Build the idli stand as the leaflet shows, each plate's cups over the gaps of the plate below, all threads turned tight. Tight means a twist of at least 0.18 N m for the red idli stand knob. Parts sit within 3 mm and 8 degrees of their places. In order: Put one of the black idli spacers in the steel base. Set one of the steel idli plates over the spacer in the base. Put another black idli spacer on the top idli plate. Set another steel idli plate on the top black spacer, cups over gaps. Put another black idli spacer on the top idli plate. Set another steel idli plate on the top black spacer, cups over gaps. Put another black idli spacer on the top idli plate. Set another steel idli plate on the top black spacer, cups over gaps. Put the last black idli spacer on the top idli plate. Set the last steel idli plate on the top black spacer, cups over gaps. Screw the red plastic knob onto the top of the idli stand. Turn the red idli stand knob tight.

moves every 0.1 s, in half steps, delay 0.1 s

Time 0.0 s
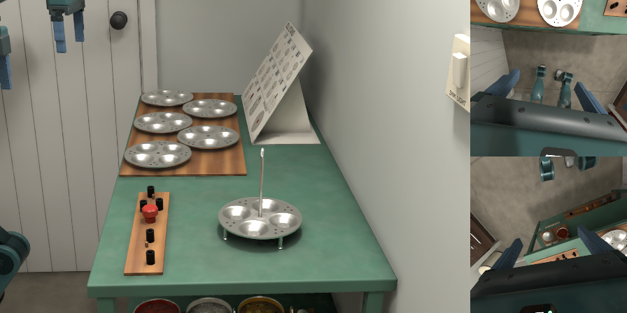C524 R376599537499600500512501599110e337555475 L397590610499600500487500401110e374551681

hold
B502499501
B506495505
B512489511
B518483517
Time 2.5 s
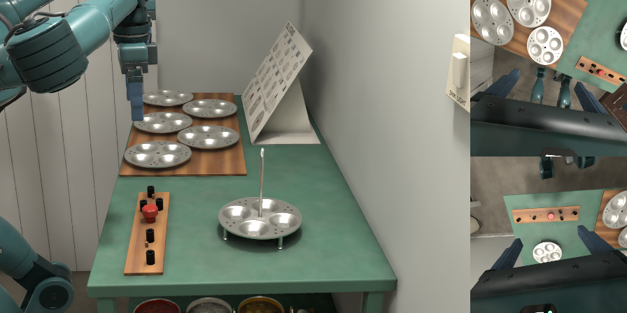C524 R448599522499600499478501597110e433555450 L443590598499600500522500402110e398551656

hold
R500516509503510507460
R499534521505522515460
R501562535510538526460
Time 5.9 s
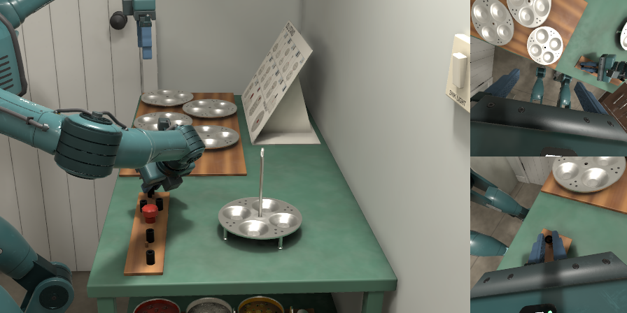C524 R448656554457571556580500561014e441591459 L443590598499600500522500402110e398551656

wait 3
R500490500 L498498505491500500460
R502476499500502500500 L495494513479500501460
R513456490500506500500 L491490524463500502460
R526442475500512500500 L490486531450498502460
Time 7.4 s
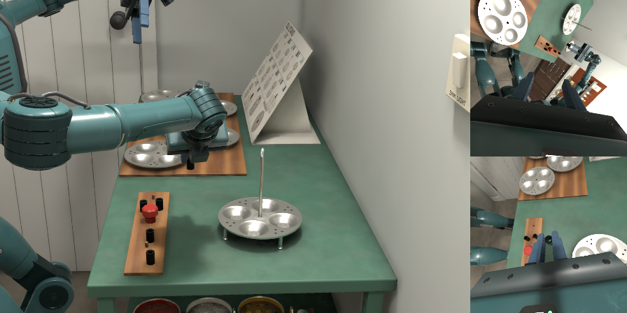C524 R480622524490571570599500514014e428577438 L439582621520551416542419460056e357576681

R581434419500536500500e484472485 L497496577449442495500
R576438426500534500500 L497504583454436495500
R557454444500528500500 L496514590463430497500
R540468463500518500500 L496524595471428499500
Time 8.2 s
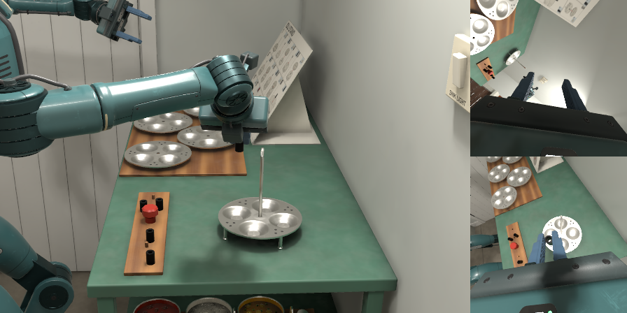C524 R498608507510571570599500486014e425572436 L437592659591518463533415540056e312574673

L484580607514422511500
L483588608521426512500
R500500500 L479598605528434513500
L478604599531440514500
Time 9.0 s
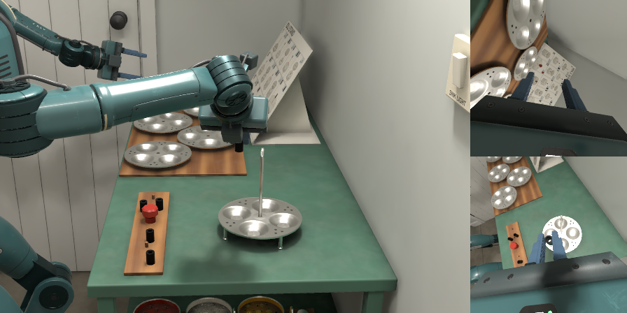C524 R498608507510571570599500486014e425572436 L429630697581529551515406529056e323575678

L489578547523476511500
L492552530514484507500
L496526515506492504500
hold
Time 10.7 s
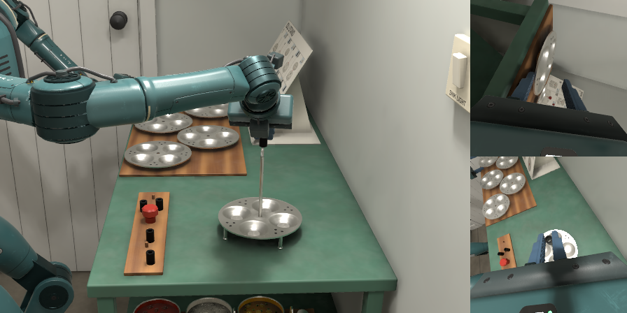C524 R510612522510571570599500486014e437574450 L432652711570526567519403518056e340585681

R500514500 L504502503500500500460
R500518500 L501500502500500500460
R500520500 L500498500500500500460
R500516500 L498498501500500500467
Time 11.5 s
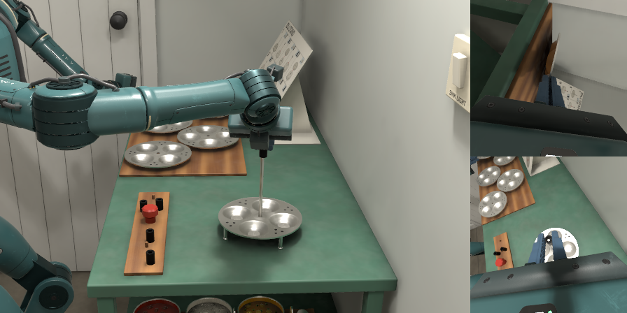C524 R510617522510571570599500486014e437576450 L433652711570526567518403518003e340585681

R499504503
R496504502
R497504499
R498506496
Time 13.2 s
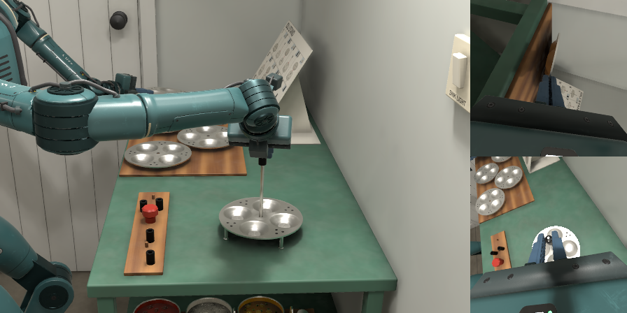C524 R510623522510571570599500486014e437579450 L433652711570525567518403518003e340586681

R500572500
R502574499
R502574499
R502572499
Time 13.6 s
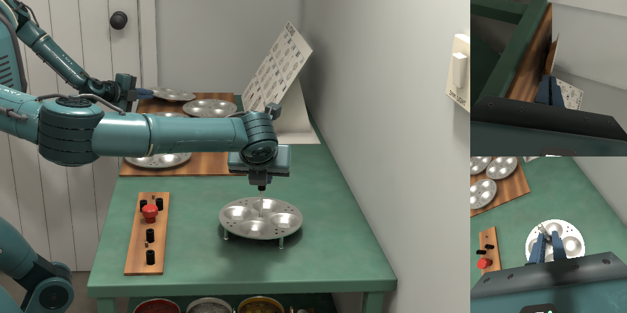C524 R510639522509570570599500486014e438584452 L433652711570525567518403518003e340586681

R500564500
R500554500
R500534500
R500518500
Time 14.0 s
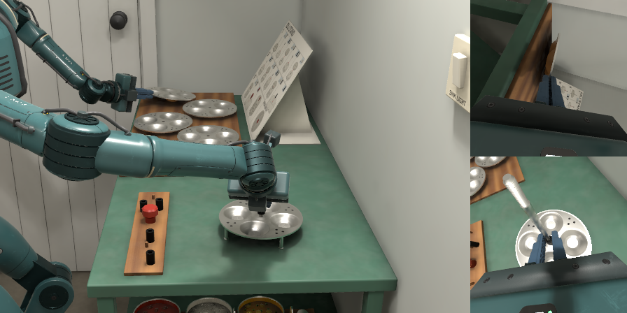C524 R510650522510570570599500486014e439590454 L433652711570525567518403518003e340586681

R500506500
hold
hold
R500506500498500501518 L502490499504500498500
L502478499509500491500
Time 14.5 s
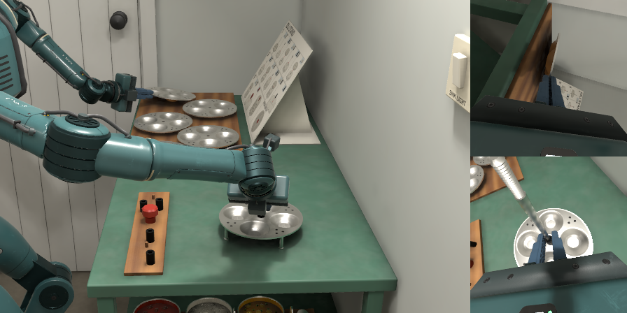C524 R510650522510570570599500486015e439590454 L433652711570525567518403518003e340586681

L502460499515500484500
R499496498 L502446495520500477500
R498490492 L513444476518504478500
R496482482 L526452452511510481500
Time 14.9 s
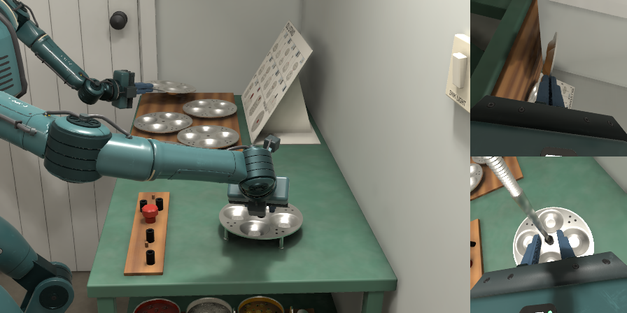C524 R510650522510571570599500486032e438590453 L434642709573508568505400506003e339586681

R488472470 L545464421500514487500
R475464461497500499500 L558476397493520490500
R450470460492498497500 L564482383489522492500e540512501
R424482465489498496500 L564484379488524494500
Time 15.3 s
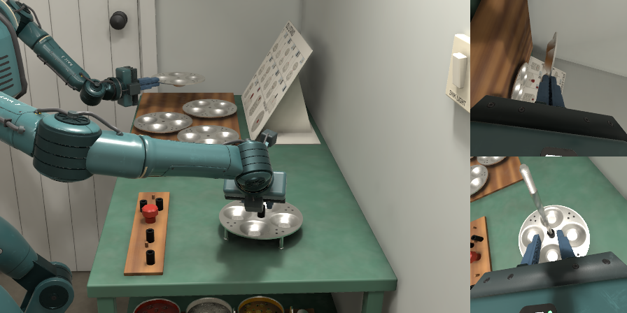C524 R504644514510572568599499486032e433585445 L444636690581504558498400509003e344588681

R398496471489498496500 L563482377489524496500
R382506474490500498500 L561482376492526497500
R373510479 L559480377494526496500
R370514482502498504500 L556478376494526496500
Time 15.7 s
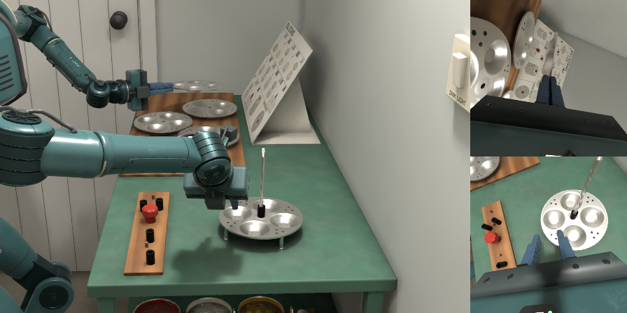C524 R481644509512577563599496486032e417582429 L457632664590506543499401516003e355592680

R374520482509498505500 L555476374494526496500e565516487
R384522484511500504500 L553476373494526496500e569514483
R411518489511500504500 L551476374496526497500e571516477
R441512493510500502500 L548474373498526496500e571518473
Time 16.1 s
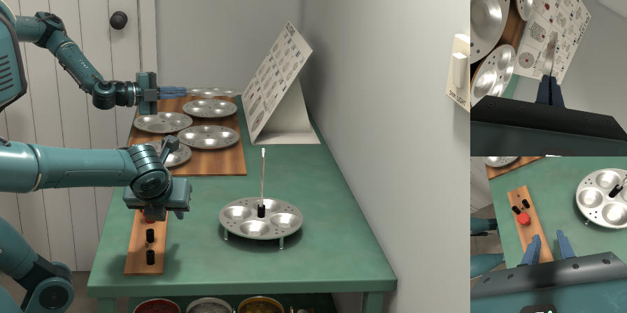C524 R458647506511572568599499486032e401581420 L468627638597505525500402520003e369595677

R471510496 L546474372500528496500e572512470
L541474372500528496500
L541474372501526497500
L538472371501526497500
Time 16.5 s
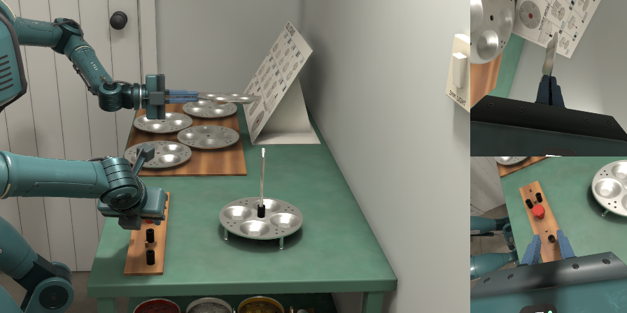C524 R454649505510571570599499486032e398581419 L476623614600503508501402520003e384598669

L536470370503528496500
L533470369505528496500
L530472368506528495500
L528474367507528497500e567490437
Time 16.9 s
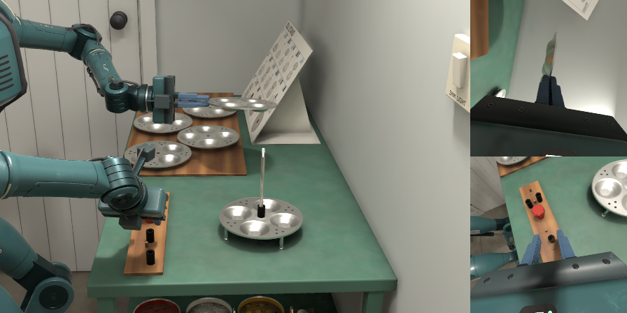C524 R454649505510571570599500486032e398581419 L484616584599501486503401517003e399599658

L526472368509528496500e570468433
L523472367509528496500e571450426
L521472366511528495500e566444420
L519476367511528495500e557450415
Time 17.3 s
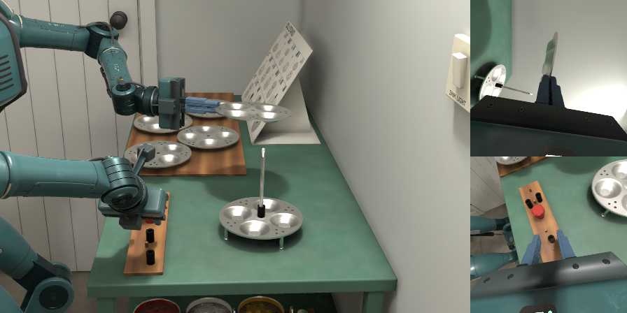C524 R454649505510571570599500486032e398581419 L488611559595500469503401511003e413590643

L517478372511526495500e549444412
L514480380511524495500e539454415
L509482407511520495500
L505490440507514497500
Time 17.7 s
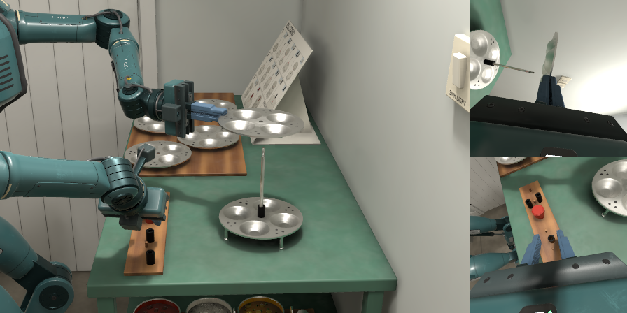C524 R454649505510571570599500486032e398581419 L491607533588500452501400502003e421581626

L503494474
hold
hold
hold
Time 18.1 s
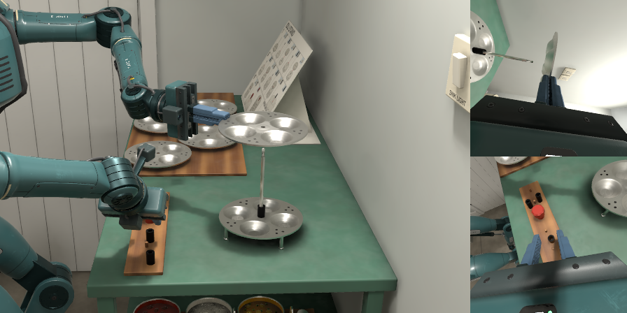C524 R454649505510571570599500486032e398581419 L492606528586500448500400500003e422581624

hold
R500504504 L503530501
R502508508 L504554503
R505518511 L504554503
R505524511501500502500 L501532502
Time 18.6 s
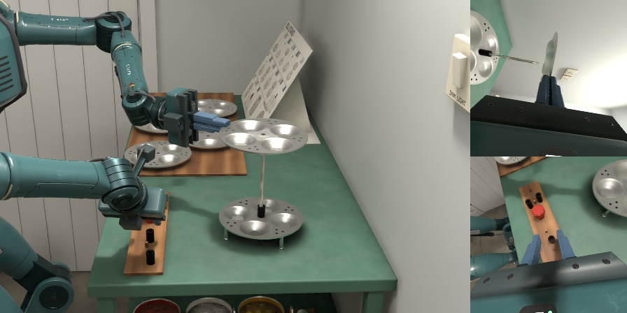C524 R455650507510571570599500486032e400582420 L493614528586500448500400500003e422587623

R503526507 L500516500
R502524504 L500508500
R500518500e511498504 L501508502
R500510500499500498468 L498514501
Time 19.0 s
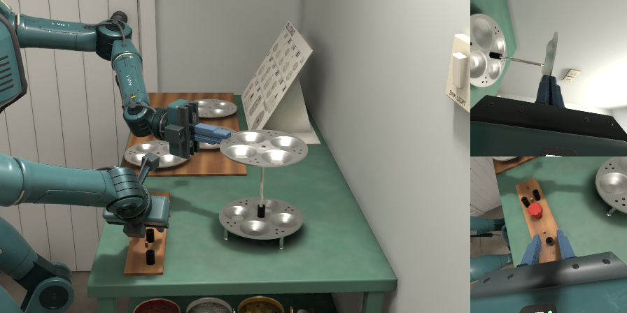C524 R455655508509571570599501486032e403583421 L493616528586500449500400500003e422588623

L498518501
L500520500
L502514499
L500510500
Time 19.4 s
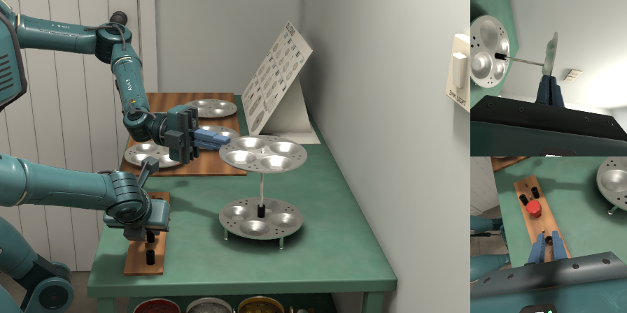C524 R455656508510571570599500486015e403582421 L493620528586500449500400500003e421591622

L500504500
L502502499
L501500502
L499500503
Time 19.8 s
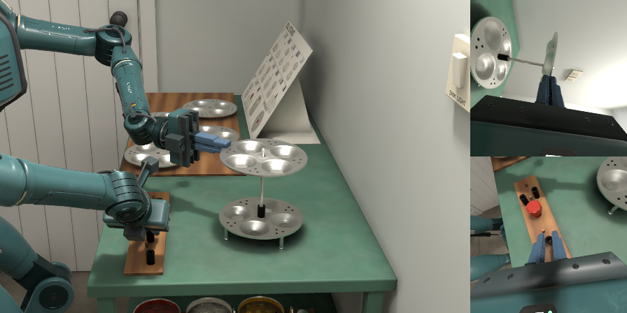C524 R455656508510571570599500486015e403582421 L493621528586500448500400500003e421592622

L496500502
L497502499
L498502496
L500500496
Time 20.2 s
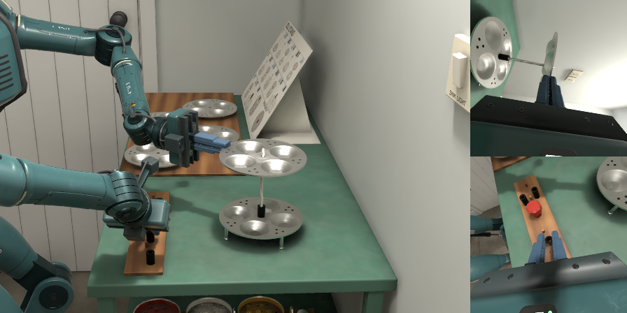C524 R455656508510571570599500486015e403582421 L492622528586500449500400500003e421592622

L504500498
hold
L501504502
L498508501
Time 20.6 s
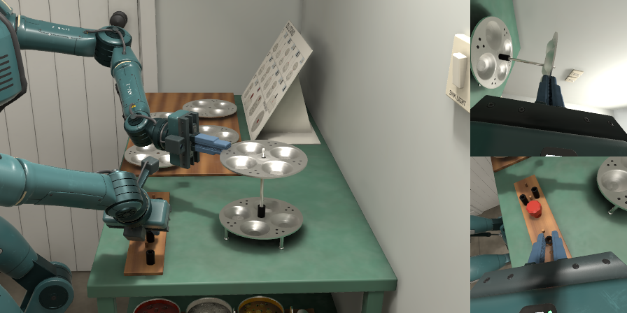C524 R455656508510571570599500486015e403582421 L493622528586500449500400500003e421592622

hold
hold
hold
L500510500
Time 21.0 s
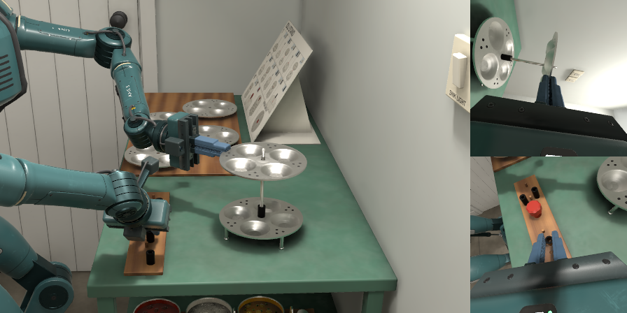C524 R455656508510571570599500486015e403582421 L492623528586500449500400500003e421593622

L500524500500500500500
L500546500501500502500
L500560500501500502500
L498572501501500502500
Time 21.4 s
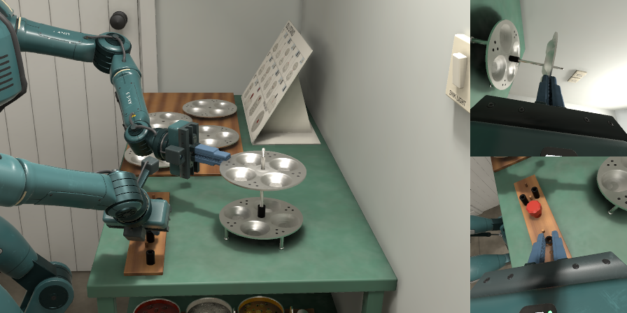C524 R455656508510571570599500486015e403582421 L493631528586501449501400499003e420598620

L498574501501500502500
L498566501501500502500
L500552500501500502500
L501534502
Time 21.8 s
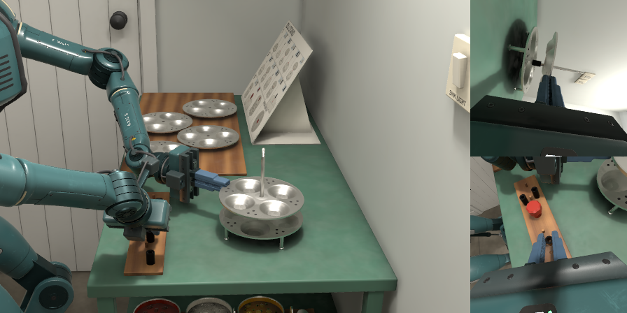C524 R455656508510571570599500486015e403582421 L492646528586503449503400499003e418606617

L500520500
L500508500
hold
hold
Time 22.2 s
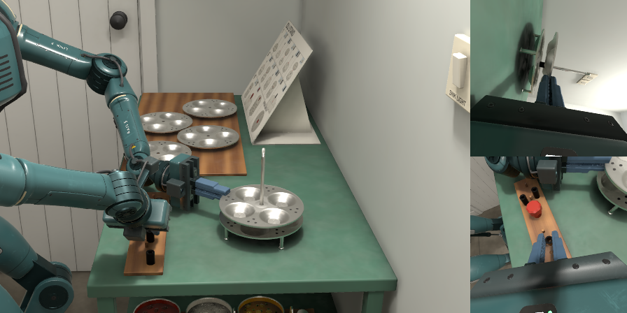C524 R455656508510571570599500486015e403582421 L493647528586503449502400499003e418608616

hold
L500500500503500501513
hold
hold
hold
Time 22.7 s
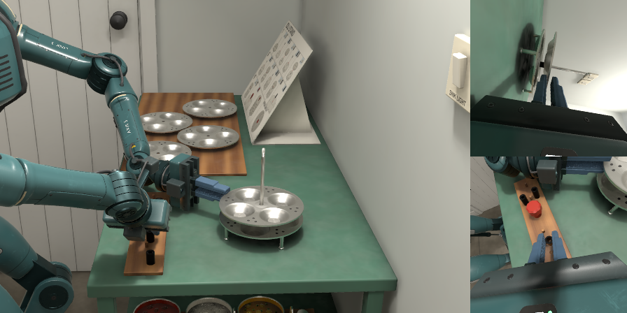C524 R455656508510571570599500486015e403582421 L492647528586503449503400498016e418608616

hold
hold
L495500504
L484498512
R500494500 L472492529498498501500
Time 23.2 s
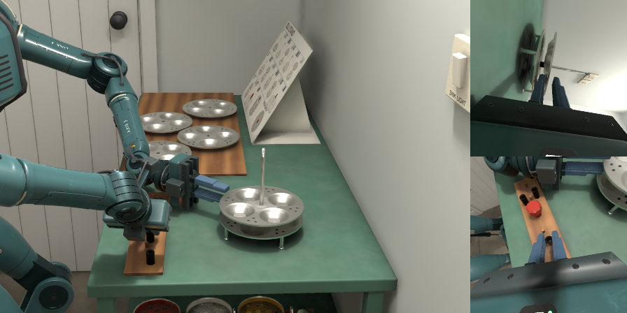C524 R455656508510571570599500486015e403582421 L490647530586504449503400498016e418607617

R500484500 L461482554499496503500
R504468500 L462470582501494502500
R518448500 L468460606502490504500
R538432500501500502500 L473456621500488504540e471448602
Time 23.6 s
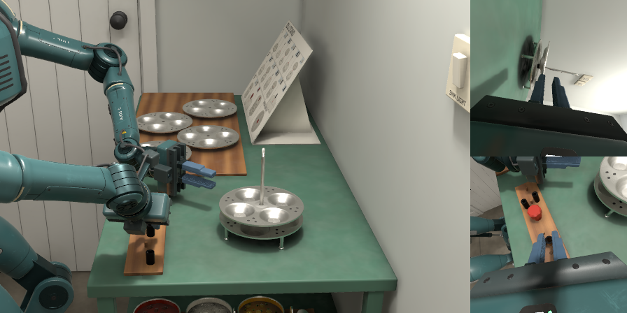C524 R457649508510571570599500486015e402581421 L484642545588506453505400498016e415602634

R563422501 L475456629500488504500
R580418502 L477462633502486504500
R589418502 L478466635502486504500
R593416500 L477470637500486504500
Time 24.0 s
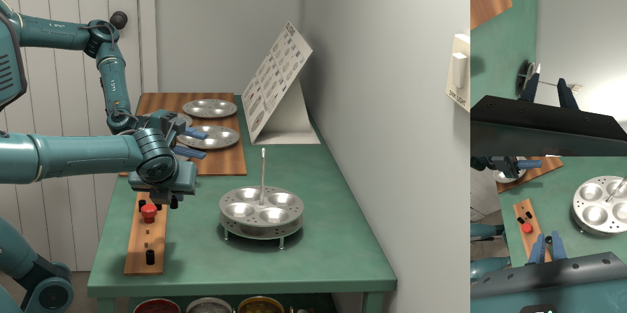C524 R474631508509571570599501487015e409579424 L478633575592509462509400497051e404592655

R596416501 L476476640501486506500
R592418503 L475482638501486506500
R589422502e559472545 L476486635501486506500e406466567
R573434501 L476492635502486504500e403472557
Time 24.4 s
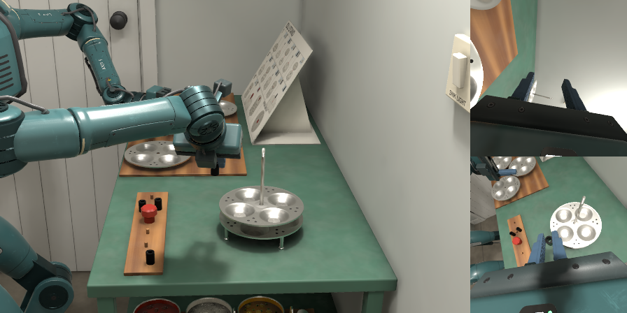C524 R491616508509571570599501487015e421576432 L473630600595513470513401498056e385584671

R555452500 L475496638502486504500e397480549
R531474501 L473502639501486506500e395490539
R513490500 L475506638501486506500e401490529
L475514638501484506500
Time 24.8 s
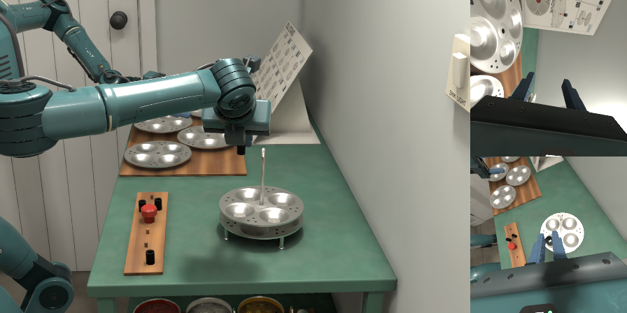C524 R499609508509571570599500487015e426573437 L468630629596517480517401498056e364581680

L475520638503484505500
L474524636503486505500
L472528637503486505500
L473532635500486504500
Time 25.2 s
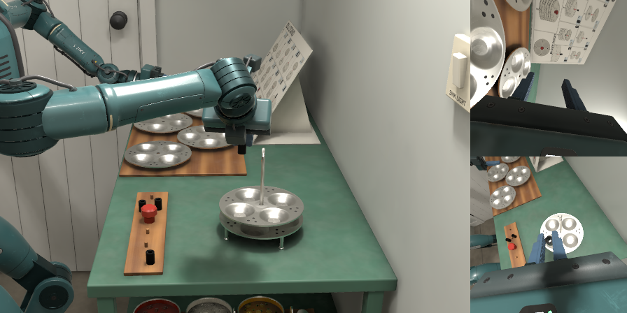C524 R499609508509571570599500486015e426573437 L463634658597521490521402499056e349582682

L473536635500486504500
R500500500 L475540629501488506500
L476544622501488506500
L481538600502490504500
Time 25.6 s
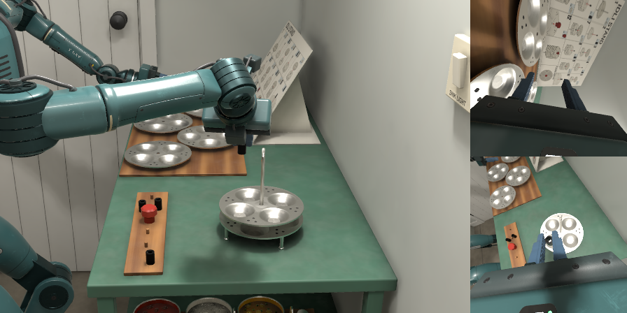C524 R499609508509571570599500486015e426573437 L457644688597525500525403500056e345583682

L487530570501492502500
L493518541
hold
hold
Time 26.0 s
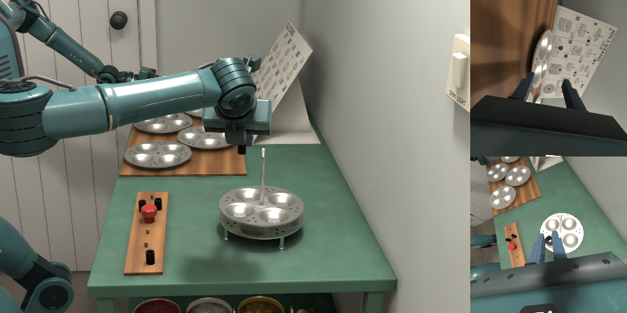C524 R499609508509571570599500486015e426573437 L456647695597525503525403501056e347584682

L499500498
hold
R507500510 L503504501
R523502529 L507510501
R538506546 L513516500
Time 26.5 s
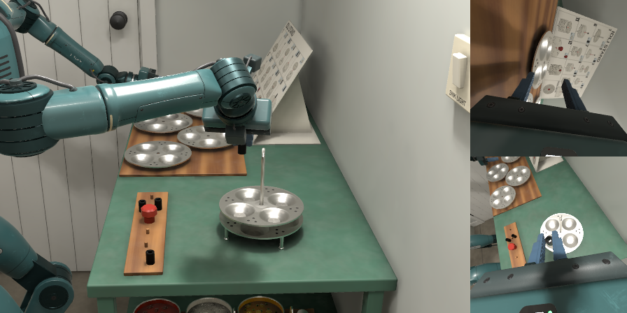C524 R501609510509571570599500486015e428573439 L456648695597525503525403501056e348584682

R542508555 L518522500501498502500
R539506550 L522518500
R532504540 L527510501
R521504525 L523504502
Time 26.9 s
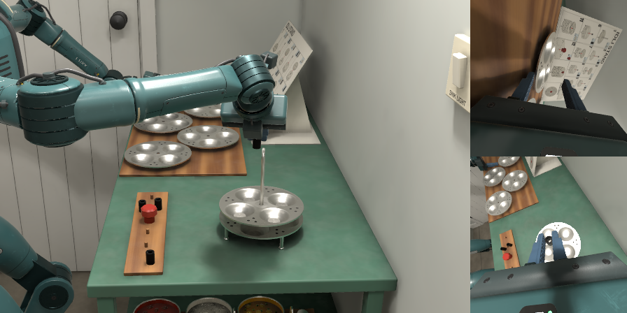C524 R508610520509571570599500487015e436573449 L460651695596526504526403501056e353586681

R510508513 L516502501
R502508504 L509500500500500500460
R500508500 L504500500500500500460
R499510498 L502500499500500500460
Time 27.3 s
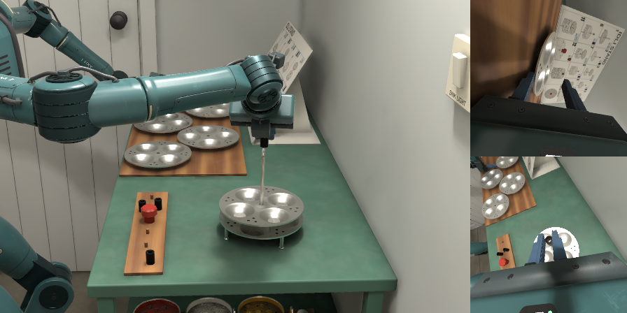C524 R510612522510571570599500486015e438574450 L463652695596526504526403501050e355587681

R499516498 L500500500500500500460
R499520498 L500500500500500500464
R500520500
R502516499
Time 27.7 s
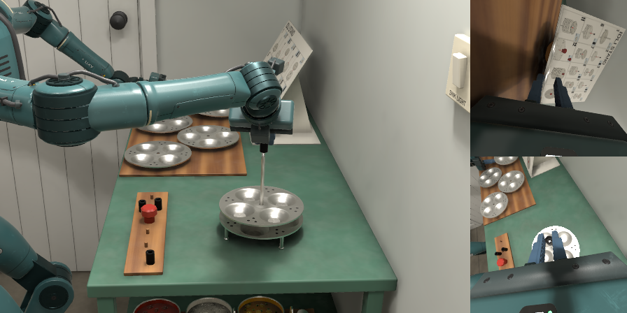C524 R510615522509571570599500486015e437575450 L463652695596526504526403501014e355587681

R503508501
R503504501
R501502502
R499502503
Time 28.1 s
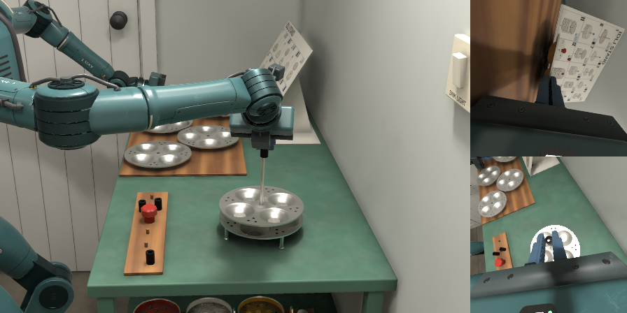C524 R510617522509571570599500486015e438576451 L463651695597526504526403501003e355587681

R496504502
hold
R496504497
R498506496
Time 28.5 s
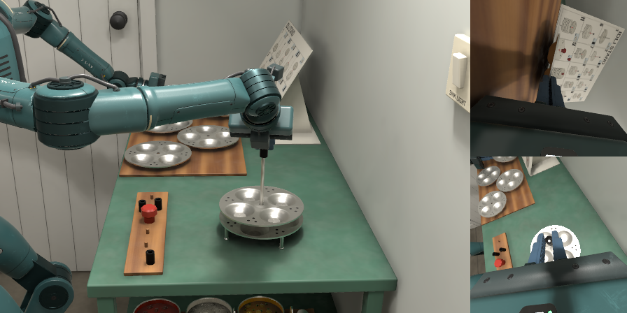C524 R510617522510571570599500486015e437576450 L463651695597525504525403501003e355587681

R500504496
R504502498
R504502500
hold
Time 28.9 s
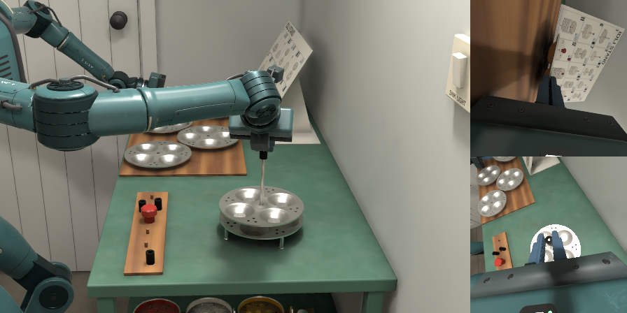C524 R510618522509571570599500487015e438576450 L463651695597525504525403501003e355587681

R501504502
R498506501
hold
hold
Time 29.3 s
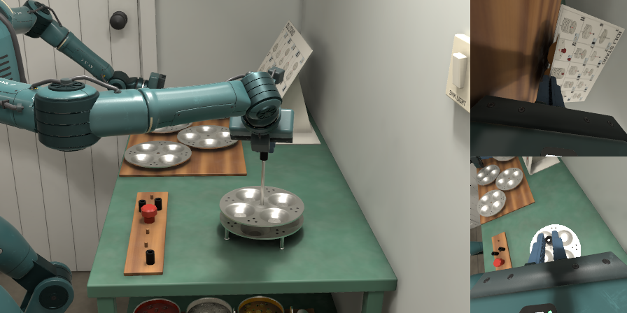C524 R510619522510571570599500486015e438577450 L463651695597525504525403500003e355587681

hold
R500510500
R500524500
R501546502
